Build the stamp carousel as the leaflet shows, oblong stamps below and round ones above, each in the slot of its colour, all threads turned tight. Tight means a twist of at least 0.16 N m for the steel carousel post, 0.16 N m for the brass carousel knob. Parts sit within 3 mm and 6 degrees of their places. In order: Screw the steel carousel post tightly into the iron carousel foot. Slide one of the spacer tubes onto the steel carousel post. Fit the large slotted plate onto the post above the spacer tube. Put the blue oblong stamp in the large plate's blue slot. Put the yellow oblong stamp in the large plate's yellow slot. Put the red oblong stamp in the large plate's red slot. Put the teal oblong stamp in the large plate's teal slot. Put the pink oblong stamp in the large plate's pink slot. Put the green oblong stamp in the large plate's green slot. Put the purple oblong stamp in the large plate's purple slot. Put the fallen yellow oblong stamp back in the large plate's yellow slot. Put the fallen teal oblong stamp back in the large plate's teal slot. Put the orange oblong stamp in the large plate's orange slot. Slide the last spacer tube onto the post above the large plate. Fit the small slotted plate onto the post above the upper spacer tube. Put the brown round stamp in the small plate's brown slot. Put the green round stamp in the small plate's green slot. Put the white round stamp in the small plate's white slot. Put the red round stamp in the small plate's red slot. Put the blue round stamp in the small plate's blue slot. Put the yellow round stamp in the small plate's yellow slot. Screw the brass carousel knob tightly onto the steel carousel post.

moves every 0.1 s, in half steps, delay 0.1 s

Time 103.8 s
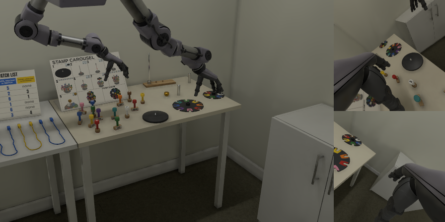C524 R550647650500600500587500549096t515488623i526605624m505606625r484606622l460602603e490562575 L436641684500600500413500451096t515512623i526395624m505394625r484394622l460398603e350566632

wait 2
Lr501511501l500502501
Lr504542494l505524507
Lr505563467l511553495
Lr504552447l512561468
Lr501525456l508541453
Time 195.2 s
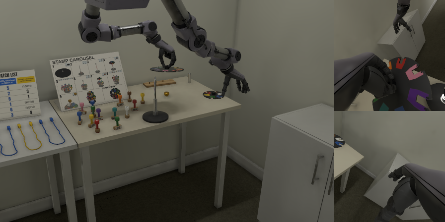C524 R585650660500600500587500549096t515488623i526605624m505606625r484606622l460602603e525566584 L502630707500600500400500500015t515468625i522440625m505436626r488457557l472460552e410577666

L484500472504504500500
L468500442509510499500
L452500417513514499500
L447498410515516498500
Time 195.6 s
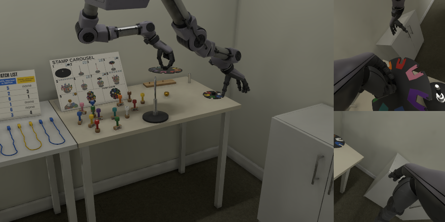C524 R585650660500600500587500549096t515488623i526605624m505606625r484606622l460602603e525566584 L499631701500600503400500504015t515468625i522440625m505436626r488457557l472460552e406577661

L446500409513514499500
L455502422512512500500
L473508451507508500500
L488516477503504501500
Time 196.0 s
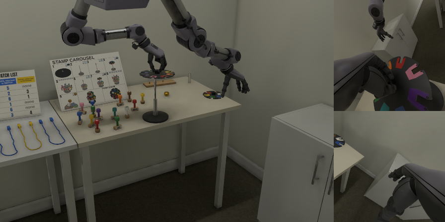C524 R585650660500600500587500549096t515488623i526605624m505606625r484606622l460602603e525566584 L488630684503599513401501514015t515468625i522440625m505436626r488457557l472460552e394575643

L497520495
L499520498
L501524502
L502528503496500500500
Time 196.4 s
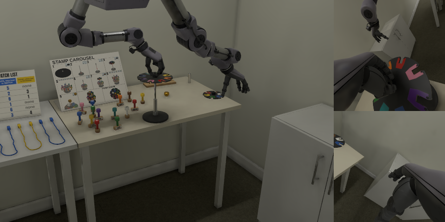C524 R585650660500600500587500549096t515488623i526605624m505606625r484606622l460602603e525566584 L487634681503599514401500516015t515468625i522440625m505436626r488457557l472460552e394576638

L500536504482500502500
L500540507472502504500
L502542511465502505500
L501546509461500506500
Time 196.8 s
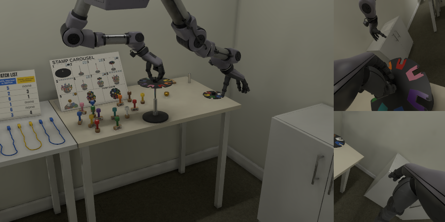C524 R585650660500600500587500549096t515488623i526605624m505606625r484606622l460602603e525566584 L487642681501600503401501516015t515468625i522440625m505436626r488457557l472460552e396576644

L501552509468500506500
L500558507479500504500
L500562504489500502500
L499558503496500500500
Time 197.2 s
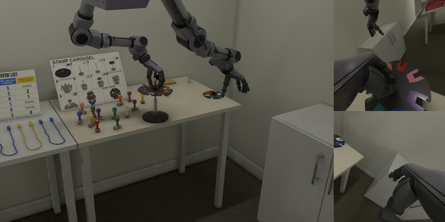C524 R585650660500600500587500549096t515488623i526605624m505606625r484606622l460602603e525566584 L487653682497598480401501516015t515468625i522440625m505436626r488457557l472460552e403578654

L499546503
L498530501t500495499m500505499
L496522498t498497499m500499500
Lt498499500i500500499m500498501
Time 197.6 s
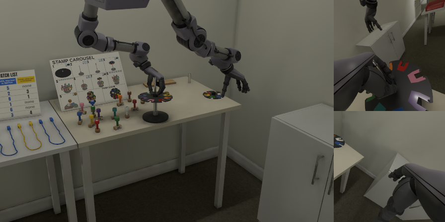C524 R585650660500600500587500549096t515488623i526605624m505606625r484606622l460602603e525566584 L487661682497597478401501516016t517469625i522440625m505438625r488457557l472460552e409580654

Li500499500m500498500
L497506495t498500500m500498500
Li500499500m500498500
Lt499502499i500497500m500496500
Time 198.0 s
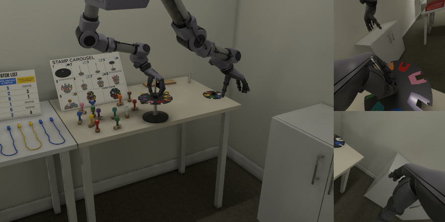C524 R585650660500600500587500549096t515488623i526605624m505606625r484606622l460602603e525566584 L487663683496597477401500516019t516471625i522438625m505435626r488457557l472460552e410580654

Lt500506499i501493500m500494500r500501503l500501502
Lt500509499i501491501m500493500r500501505l500501504
Lt500506500m500496500r500501505l501502505
Lr500501505l500501505
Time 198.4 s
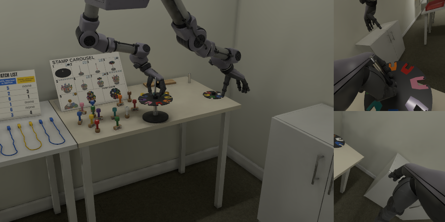C524 R585650660500600500587500549096t515488623i526605624m505606625r484606622l460602603e525566584 L487663683497597477401500516030t515476624i522432625m505429626r488458559l473461553e410580654

Lr500501504l500501504
Li500499500r500501503
Lr500501502
hold
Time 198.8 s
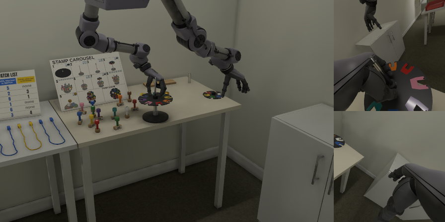C524 R585650660500600500587500549096t515488623i526605624m505606625r484606622l460602603e525566584 L487663683497597477401501516036t515479625i523428626m505428626r489460565l473462559e410580654

hold
L497480499
L496458509
L494454542504502500500
L486466571503508498500t500499500i500501500m500501500
